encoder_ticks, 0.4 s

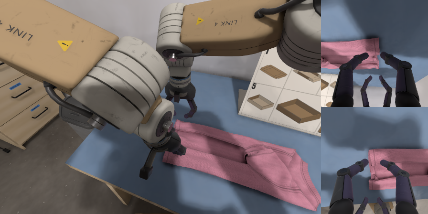R joints 122 -13 -124 66 -70 37 -84, 456 -71 869, 6 -11 -99, -34 -93 9, 28, tips 0 -23 146, 0 22 147. L joints 124 -7 -100 115 -64 3 105, 318 -19 868, 27 -18 -95, 34 94 -8, 28, tips 0 22 146, 0 -22 147. Torso joints 374. Base. Head 0 45. Camera 117 0 1245, 70 0 -71, 0 -100 0
3438,1894,640,2793,1246,2465,1093,28,0,-23,146,0,22,147,3464,1968,909,3358,1315,2080,3241,28,0,22,146,0,-22,147,374,0,0,2048,2050,2560

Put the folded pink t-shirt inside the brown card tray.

3428,1894,637,2791,1251,2458,1095,28,0,-23,146,0,22,147,3454,1964,901,3355,1318,2069,3239,28,0,22,147,0,-22,147,374,0,0,2048,2050,2560
